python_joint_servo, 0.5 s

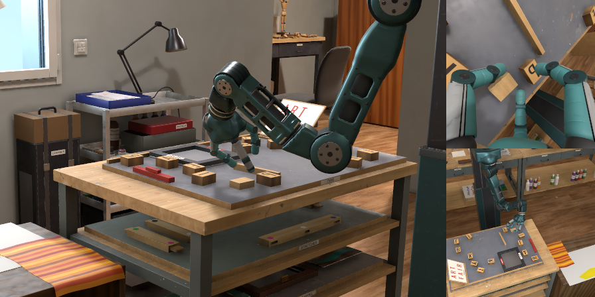R joints -33 13 117 -31 -106 161, 411 67 937, -5 -60 -80, -89 -33 30, 52, tips 0 -34 152, 30 17 152, -30 17 152. Torso joints 691. Base. Camera -729 1382 1347, 66 -72 -22, -73 -68 3
arm.servo_j([-0.577, 0.224, 2.050, -0.545, -1.851, 2.807])
arm.gripper.move(0.052)
arm.move_thumb(0.000, -0.034, 0.152)
arm.move_index(0.030, 0.017, 0.152)
arm.move_middle(-0.030, 0.017, 0.152)
torso.move(0.691)
base.move(0.000, 0.000, 0.000)

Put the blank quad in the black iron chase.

arm.servo_j([-0.602, 0.152, 2.021, -0.554, -1.779, 2.879])
arm.move_index(0.030, 0.017, 0.153)
